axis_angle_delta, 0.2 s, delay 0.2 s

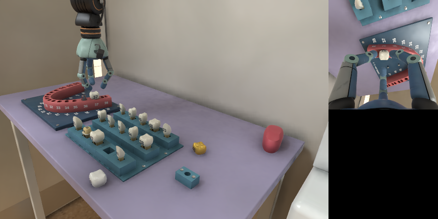R 476 152 100, 0 1 -100, -69 73 0, 43, tips 0 -24 147, 21 12 147, -34 19 147. Base. Camera 94 -510 335, 68 62 -40, 68 -73 4

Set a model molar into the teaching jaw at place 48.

position: 0.3 -5.9 1.4; rotation: 0.01 0.01 -1.00 16.1; gripper: 4.3; thumb: 0.0 0.0 0.0; index: 0.0 0.0 0.0; middle: 0.0 0.0 0.0
base: 0.0 0.0 0.0
